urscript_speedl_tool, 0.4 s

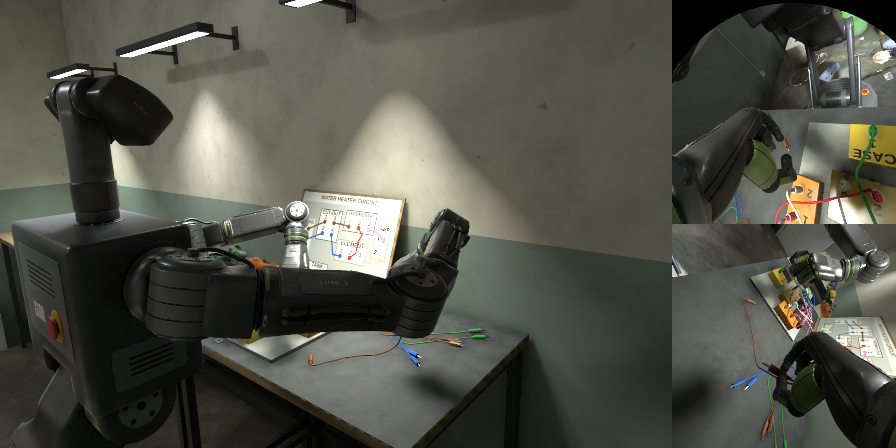R 158 402 985, 15 97 22, -84 1 54, 1, tips 18 33 107, 19 53 110, 7 45 63, -10 43 56, -22 42 51. L -136 428 1105, -1 100 0, 5 0 100, 12, tips 17 -28 106, 17 -66 108, 6 -44 74, -10 -41 66, -21 -39 59. Base. Camera 564, -1 21 98, 100 4 0

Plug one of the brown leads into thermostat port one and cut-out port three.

speedl(in_tool([0.001, -0.001, -0.001, 0.00, 0.00, 0.00]), a=5) # right
rq_move(255) # right
set_thumb([0.000, 0.000, 0.000]) # right
set_index([0.000, 0.000, 0.000]) # right
set_middle([0.000, 0.000, 0.000]) # right
set_ring([0.000, 0.000, 0.000]) # right
set_little([0.000, 0.000, 0.000]) # right
speedl(in_tool([-0.028, -0.047, 0.051, -0.02, 0.00, 0.70]), a=5) # left
rq_move(224) # left
set_thumb([0.000, 0.000, 0.000]) # left
set_index([0.000, 0.000, 0.000]) # left
set_middle([0.000, 0.000, 0.000]) # left
set_ring([0.000, 0.000, 0.000]) # left
set_little([0.000, 0.000, 0.000]) # left
set_base([0.000, 0.000, 0.000])
